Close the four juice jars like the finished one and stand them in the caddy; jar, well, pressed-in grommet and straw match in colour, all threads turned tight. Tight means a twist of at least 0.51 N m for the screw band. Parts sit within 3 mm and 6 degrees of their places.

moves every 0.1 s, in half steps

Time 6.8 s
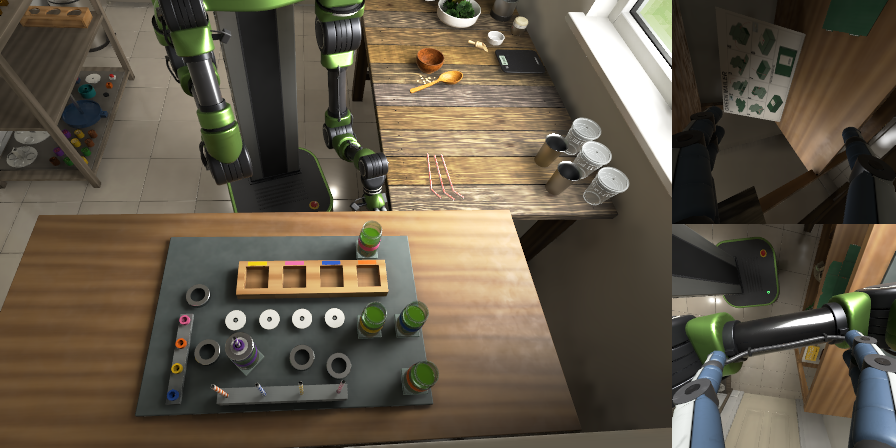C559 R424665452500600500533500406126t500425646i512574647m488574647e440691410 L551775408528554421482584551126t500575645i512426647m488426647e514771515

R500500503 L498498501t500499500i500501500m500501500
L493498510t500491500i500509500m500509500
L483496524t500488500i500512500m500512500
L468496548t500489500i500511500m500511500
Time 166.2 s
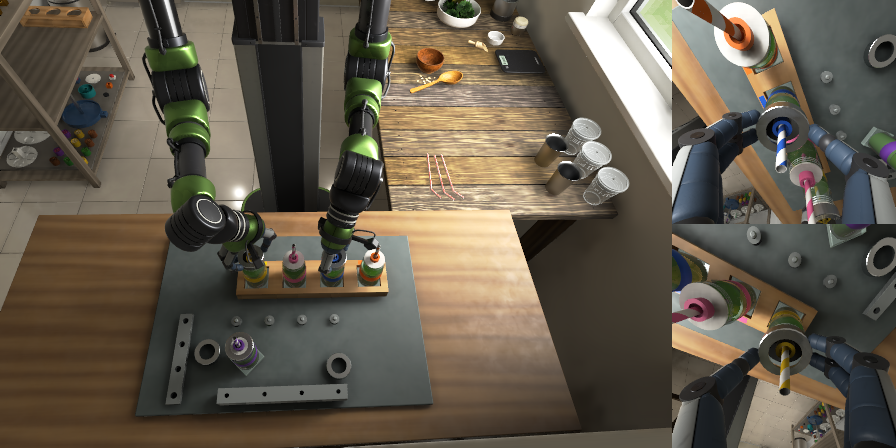C559 R460698349499600505418502443050t500466645i512534646m488533646e423644420 L507698349499600500458500409050t500534645i512467646m488466646e523651451

L500512503
R498504501
R500502503 L500502503
R500502503
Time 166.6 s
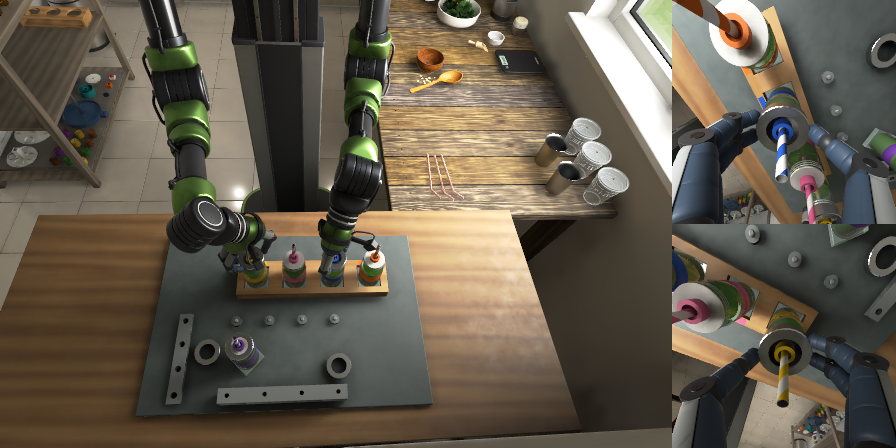C559 R460699349499600505418502443050t500466645i512534646m488533646e423644420 L507700350500600500458500409050t500534645i512467646m488466646e523651452

hold
R500500503 L498500501
R500500503
R500502503 L500500503
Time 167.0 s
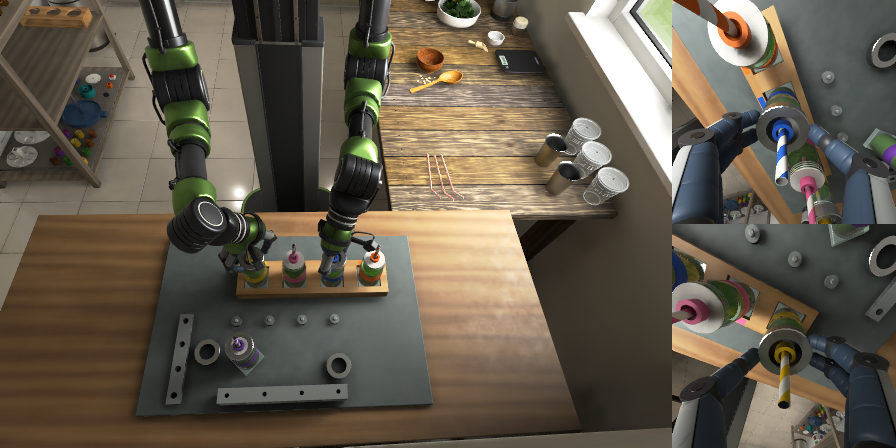C559 R460700349499600504418502443050t500466645i512534646m488533646e423644420 L507700350499600500458500409050t500534645i512467646m488466646e523651452

L500500503
L500502503
R500500503
R500502503500502500500 L498500501500504500500
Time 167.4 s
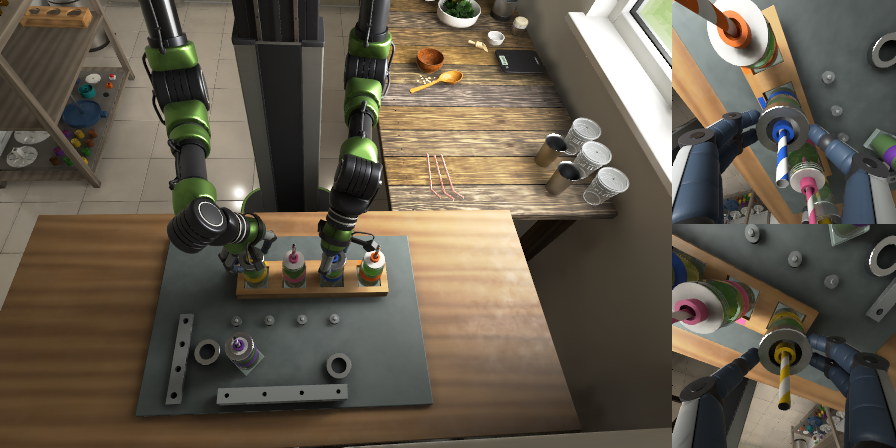C559 R460700349499600504418502443050t500466645i512534646m488533646e423644420 L507700350500600500458500409050t500534645i512467646m488466646e523651452

R498502501500536500500 L500502503500536500500
R500500500500580500500 L500502503500580500500
R500500500499614498500 L500502503499614498500
R501500502500628497500 L498500504499628498500
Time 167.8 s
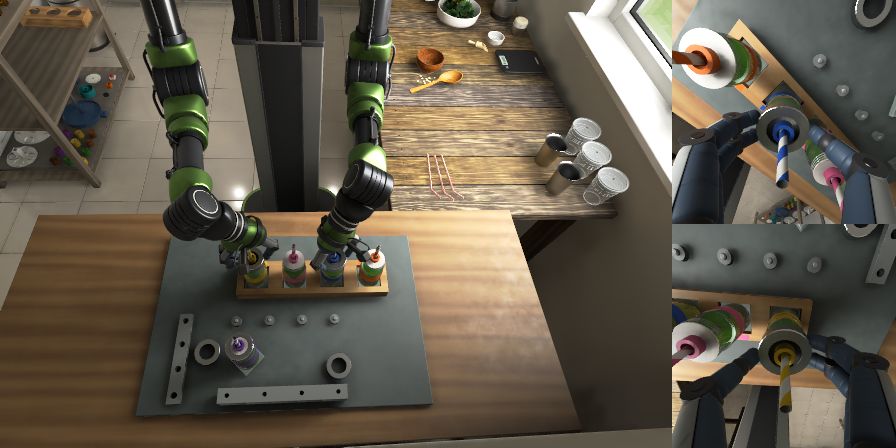C559 R460700349500600504401501488050t500466645i512533646m488533646e420647426 L507700350501600500421500439050t500534645i512467646m488466646e523651448

R501500502500632497500 L498500504500630500500
R500500500499632498500 L500502503501630502500
R500500500499632498500 L500502503501630502500
R500500500497630500500 L500500503501628502500
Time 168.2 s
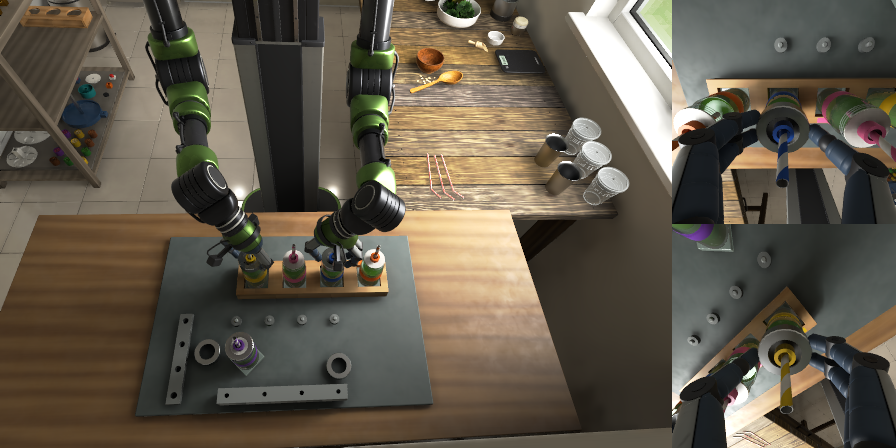C559 R460700348503600503423501564050t500466645i512533646m488533646e418650439 L507700350500600499401501515050t500534645i512467646m488466646e524648436

R502500499496596498500 L498500504501594502500
R502500499496552498500t500514497i500490499 L500500503501550502500
hold
R501498502
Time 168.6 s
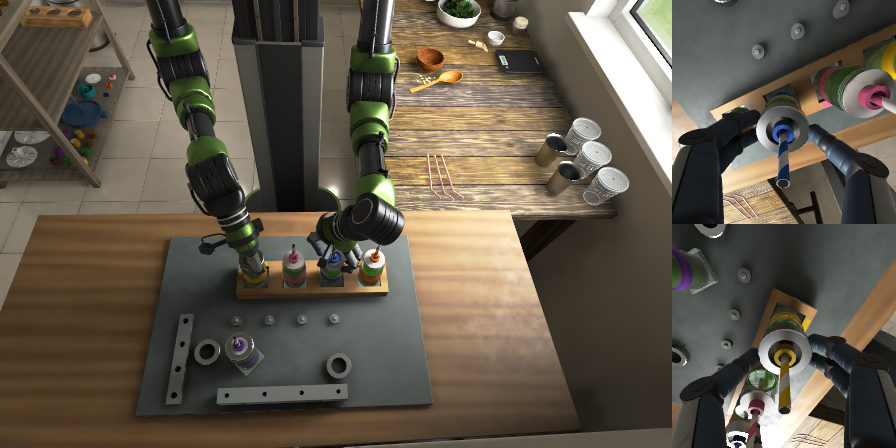C559 R460700348504600501447502585050t500466645i512534646m488533646e417651443 L507700350499600499411500545050t500534645i512467646m488466646e523646429

hold
Rt500512497i500491499m500491498 Lt500489498i500509499m500509499
R498500501498498504500t500505499i500496499m500496499 Lt500495499i500504499m500504499
R498500501499494508500t500499500i500501500m500501500 L501502504500496500500t500501500i500499500m500499500
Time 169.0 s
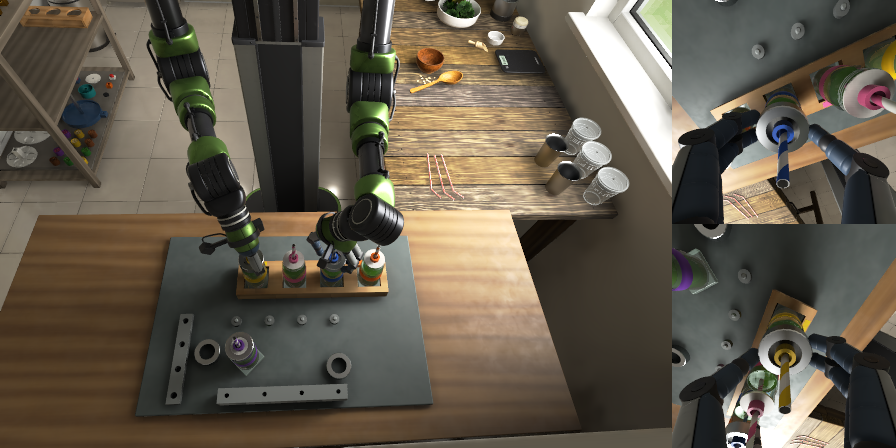C559 R460700348503600500447501585051t500466645i512534646m488534646e417651443 L507700350499600499411500545051t500534645i512466646m488465646e523646429

R498500504499462508500t500498500i500502500m500502500 L501502502500462500500t500502500i500498500m500498500
R498502504498420504500t500497500i500503500m500503500 L501502502500420500500t500503500i500497500m500497500
R500500503498386501500t500496500i500504500m500504500 L500500500500384500500t500504500i500496500m500496500
R500498503499372498500t500495500m500504500 L498498501500370500500t500504500
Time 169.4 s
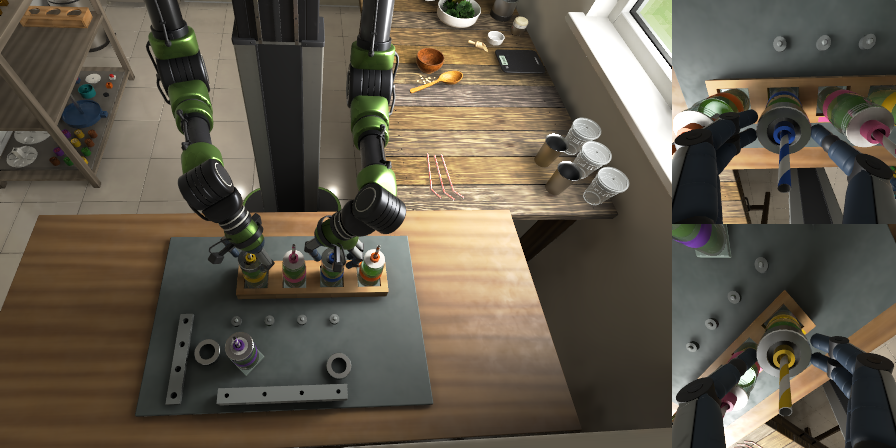C559 R460701348499600500413499549058t500462645i512538646m488537646e418650440 L507701350500600500400500497058t500538645i512463646m488462646e524648435

R500496500499366498500 L500496503498368501500
R500498500499366498500t500498500 L500498503498368501500
R500498500500366500500 L500498503498366501500i500499500
R501498502500370500500t500503500i500498500m500498500 L498498501498370501500t500497500i500502500m500502500
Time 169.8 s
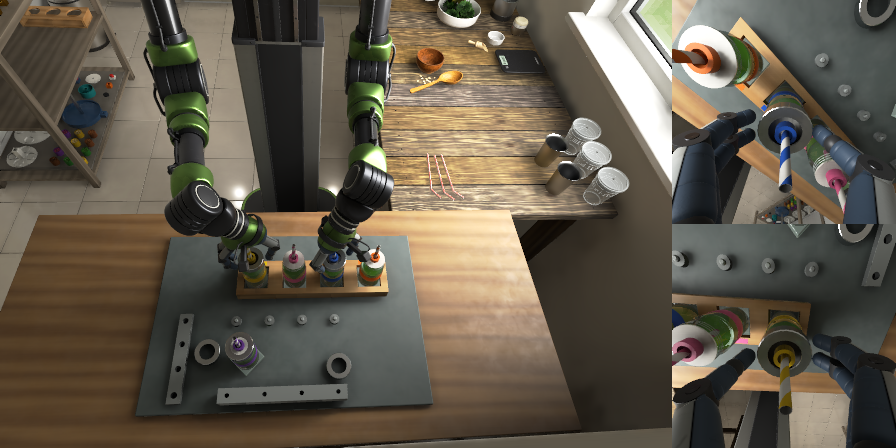C559 R460701348499600499405499469063t500459645i512539646m488539646e420648429 L507701350500600501435501424062t500540645i512461646m488461646e523651448

R501498502502404499500t500505500i500495500m500495500 L499496498497406502500t500495500i500505500m500505500
Rt500505500 L497498500
Rt500505500i500495500m500495500 L498498501498484501500t500495500i500505500m500505500
Rt500505500i500495500m500500501 L498500504499498498500t500495500i500505500m500500501
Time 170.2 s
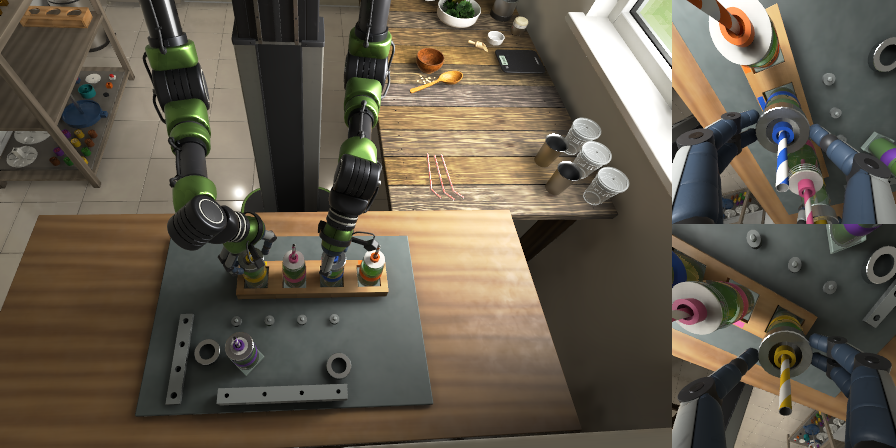C559 R460701348500600500419500441054t500464646i512535646m488536646e422645422 L507701350499600499462499408053t500535645i512466646m488465646e523651452

R498498501500536500500t500502500i500499500m500499500 L498500504500534497500t500496500i500503500m500503500
R498500501500580500500t500506499i500495500m500494500 L498500504502580499500t500492498i500506499m500507499
R498500501500616500500t500511497i500492498m500489498 L500500503502616499500t500487497i500510498m500511498
R500500503500630500500t500513497i500490498 L500500503500630500500
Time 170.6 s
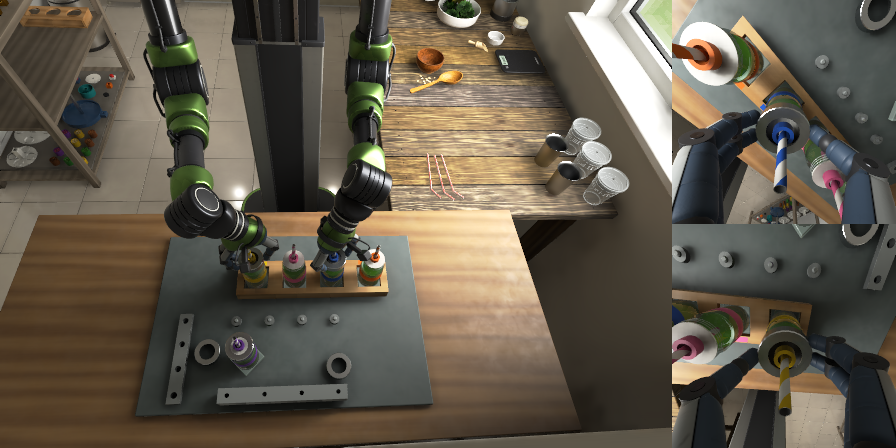C559 R460701348499600500401499486050t500466645i512534646m488534647e420647427 L507701350501600500423501436051t500534645i512467646m488466646e523651449

R500498503499634498500t500514497i500489498m500490498 L500500503498634501500t500487497i500511498m500511498
R500498503497634500500m500490498 L500500503500636503500
R498498501497634500500 L500498503501634502500
R501498502497630500500t500512498m500491499 L501498502500630500500t500488498i500509499m500510499
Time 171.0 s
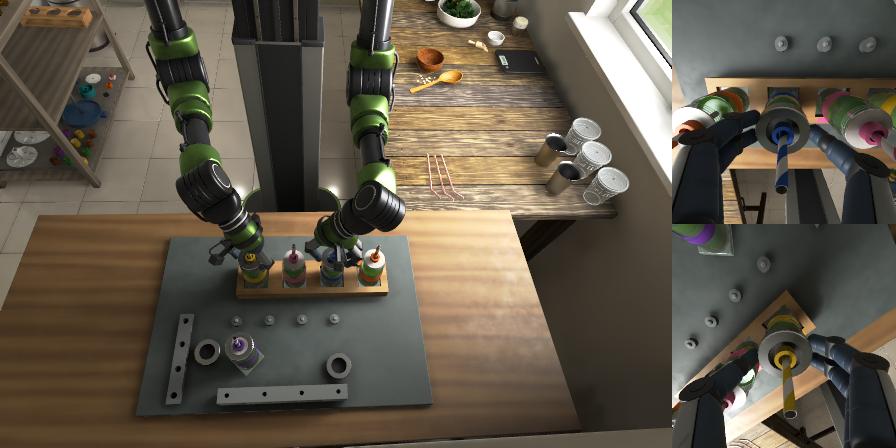C559 R460701348500600501422499563050t500466645i512533646m488533646e418650439 L507701350500600499401500514050t500534645i512467646m488466646e524649436

R500498500497596500500t500506499i500496499m500496499 L500498503500596500500t500495499i500504499m500504499
Rt500499500i500501500m500501500 Lt500501500i500499500m500499500
R500498503498484501500t500498500i500502500m500502500 L500498503503484500500t500502500i500498500m500498500
R501498504498428501500t500497500i500503500m500503500 L500498500500426500500t500503500i500497500m500497500
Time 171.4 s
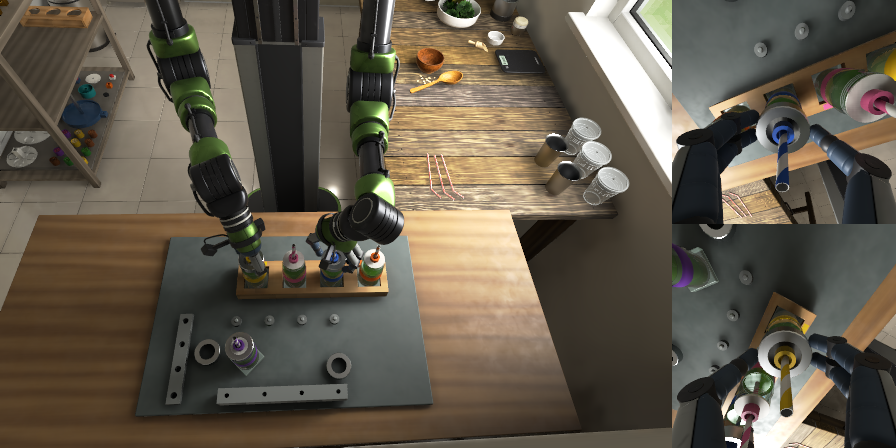C559 R460701348500600500438499578054t500464645i512535646m488535647e418651443 L507701350500600500406500535054t500536645i512465646m488464646e523647430

R501498504500388500500t500496500i500504500m500504500 L501498502500388500500t500504500i500496500m500496500
R500498503500372500500t500496500i500504500m500504500 L500498503500372500500
R500498500499366498500t500496500 L500498503500366503500
R500498500499366498500t500498500 L498500501498366501500t500502500
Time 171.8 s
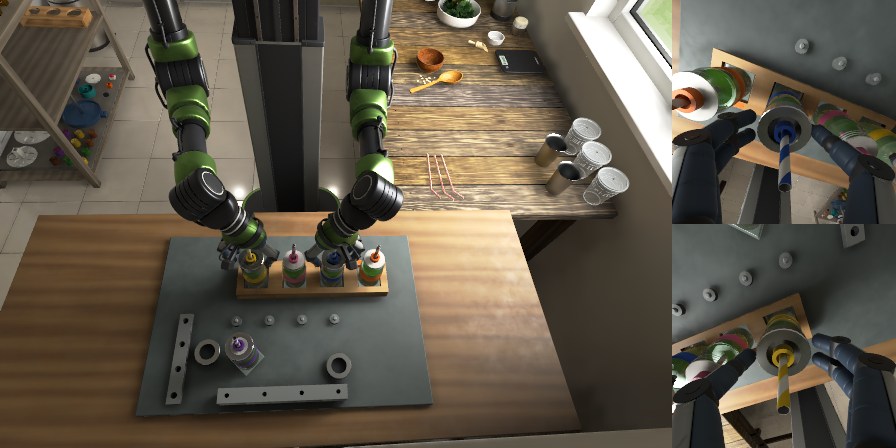C559 R460701349499600500401499512062t500460645i512539646m488539647e419649435 L507701350500600501409500459061t500539645i512462646m488461646e523650442

R500498500500366497500 L498500501498366501500i500499500
R500498500502368499500t500502500i500498500m500498500 L498498501498368501500t500498500i500502500m500502500
R501498502502400499500t500505500i500495500m500495500 L498498501498402501500t500495500i500505500m500505500
L498498501497448500500
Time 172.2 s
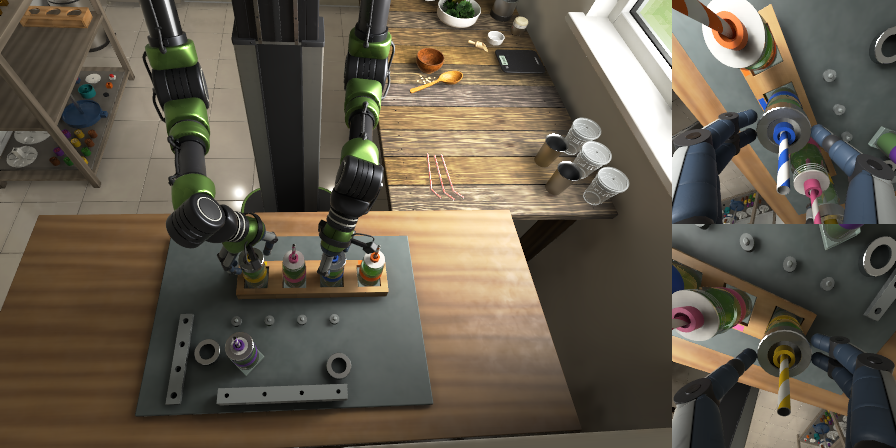C559 R460701348500600500417500444057t500462645i512536646m488537647e422646423 L507701350499600500458500409056t500537645i512464646m488463646e523651452

Rt500505500i500495500m500495500 L498498501t500495500i500505500m500505500
Rt500505500i500495500m500495500 L500498503499496498500t500496500i500505500m500505500
R500498503500530500500t500501500i500499500m500499500 L498498504500530500500t500498500i500502500m500502500
R498500501498576501500t500505499i500496499m500496499 L498500504500576500500t500493499i500505499m500506499
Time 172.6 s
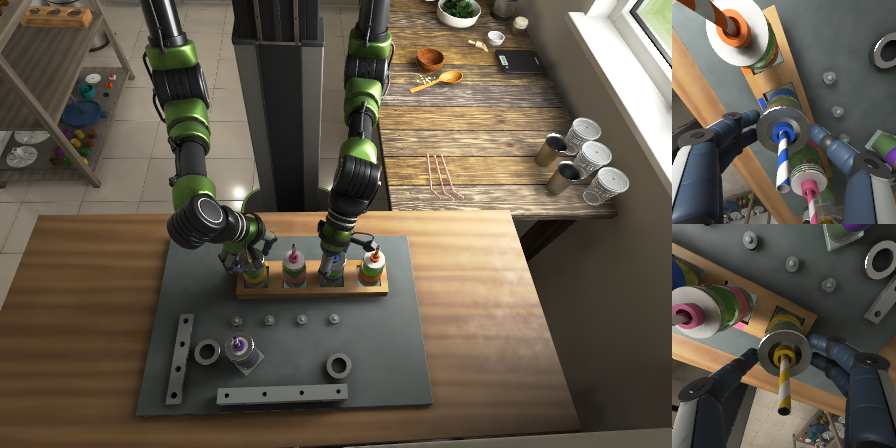C559 R460701348500600500414500449053t500465645i512534646m488535647e422645422 L507701350500600500453500412052t500535645i512466646m488466647e523651452

R498500501500614500500t500510498i500492499m500492499 L500500503500614500500t500487498i500509499m500509499
R500500503500630500500t500513497i500490498m500490498 L500500503500630500500m500509498
R500498503499634498500 L500498503498634501500t500486497i500510498m500510498
R500498503499634498500t500514497i500490498m500489498 L498498501498634501500
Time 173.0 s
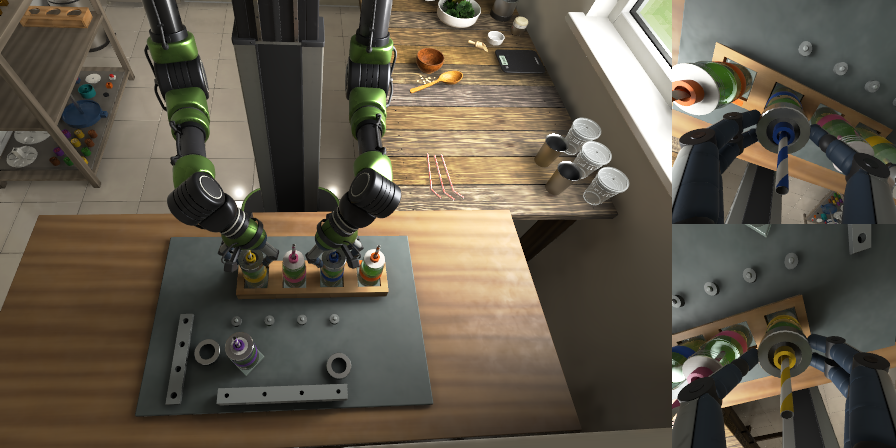C559 R460701348499600501403499525050t500466645i512533646m488533646e419649434 L507701350500600499404500471050t500534645i512467646m488467646e523650444

R498498501497632500500 L500500503500632500500i500510498
R500498500497630500500t500513498 L501498502500630500500
R500498500497602500500 L500498503503602500500
R500498500496558498500 L500498503503558500500
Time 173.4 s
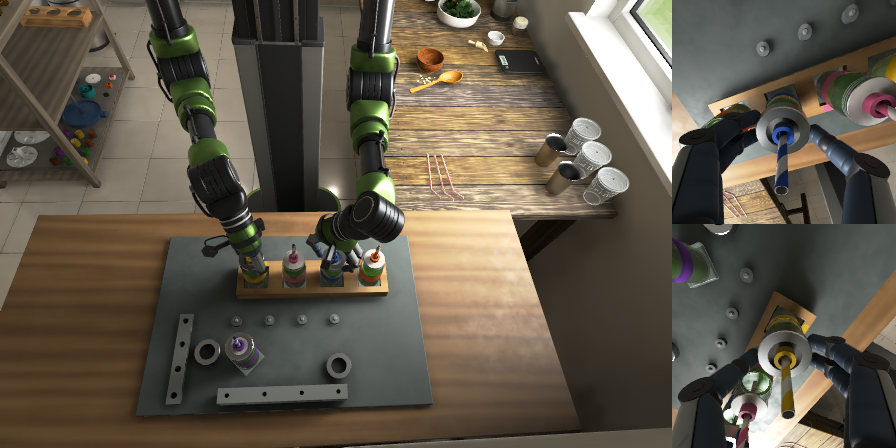C559 R460701348500600501443500582050t500466645i512533646m488533646e418650442 L507701350500600499409500542050t500534645i512467646m488466646e523647431

R501498502497522500500
L500498503500504500500
hold
Ri500490499 Lt500487498
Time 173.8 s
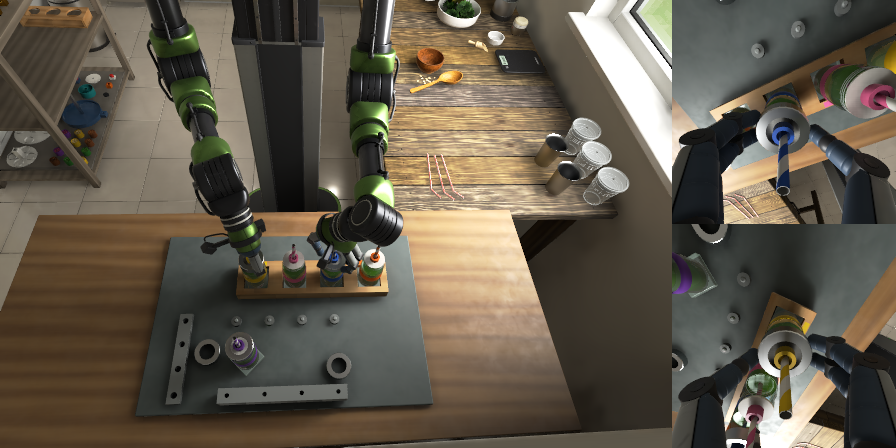C559 R460701348500600500447500585050t500466645i512533646m488533646e417651443 L507701350500600500411500546050t500534645i512467646m488466646e523646429

Rt500506499i500495499m500495499 Lt500494499i500505499m500505499
R500498503500498500500t500499500i500501500m500501500 L500498503500498500500t500501500i500499500m500499500
R500498503500470500500t500498500i500502500m500502500 L500498503500470500500t500502500i500498500m500498500
R498498504500426500500t500497500i500503500m500503500 L500498503500426500500t500503500i500497500m500497500
